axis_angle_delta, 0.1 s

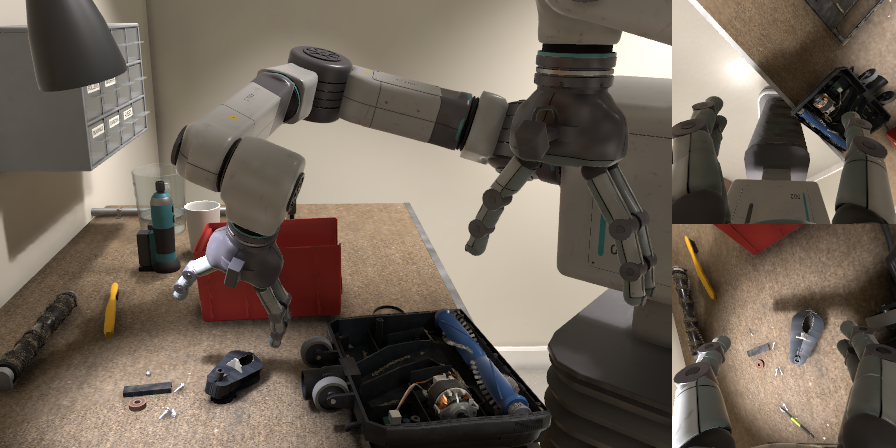R 530 -421 111, -13 -48 -87, -52 77 -35, 122, tips 0 -70 146, 12 69 147, -12 69 147. L 490 -13 281, 0 0 -100, 0 -100 0, 126, tips 0 75 145, 12 -74 147, -12 -74 147. Camera 1005 203 486, -70 -64 -31, -68 74 0

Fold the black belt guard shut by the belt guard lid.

right position: -0.1 0.5 0.1; rotation: 0.09 0.30 0.95 9.5; gripper: 12.2; thumb: 0.0 0.0 0.0; index: 0.0 0.0 0.0; middle: 0.0 0.0 0.0
left position: 0.0 0.0 0.0
